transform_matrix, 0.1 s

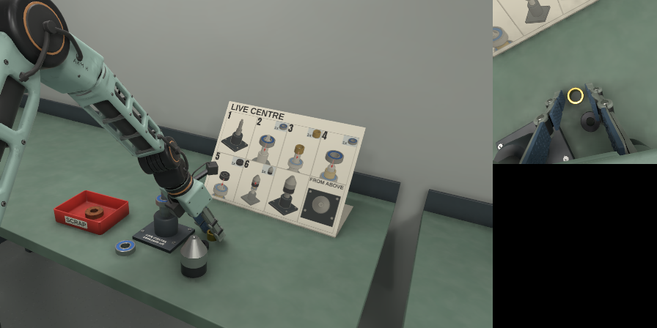R 650 69 29, 50 -15 -86, -27 -96 1, 41. Base. Camera -59 -362 582, 82 40 -41, 46 -89 5
matrix: 0.826 -0.267 0.495 0.650 -0.224 -0.964 -0.146 0.069 0.516 0.009 -0.856 0.029; gripper: 0.041
base: 0.000 0.000 0.000

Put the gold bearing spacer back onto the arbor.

matrix: 0.826 -0.267 0.496 0.650 -0.224 -0.964 -0.145 0.069 0.517 0.008 -0.856 0.028; gripper: 0.016
